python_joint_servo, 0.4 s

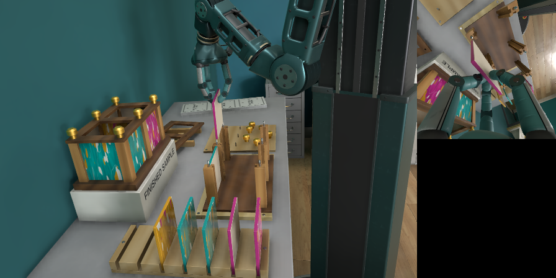R joints 86 7 125 -14 -104 -155, 96 -322 242, 11 14 -98, 44 88 17, 2, tips 0 -7 150, 12 7 153, -6 3 152. Torso joints 833. Base. Camera 747 324 525, -63 -67 -40, -69 72 -11
arm.servo_j([1.497, 0.117, 2.187, -0.242, -1.821, -2.708])
arm.gripper.move(0.002)
arm.move_thumb(0.000, -0.007, 0.150)
arm.move_index(0.012, 0.007, 0.153)
arm.move_middle(-0.006, 0.003, 0.152)
torso.move(0.833)
base.move(0.000, 0.000, 0.000)

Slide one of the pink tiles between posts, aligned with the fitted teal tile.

arm.servo_j([1.497, 0.110, 2.153, -0.240, -1.797, -2.700])
arm.gripper.move(0.016)
arm.move_thumb(0.000, 0.009, 0.140)
arm.move_index(-0.017, -0.010, 0.132)
arm.move_middle(0.018, -0.011, 0.132)
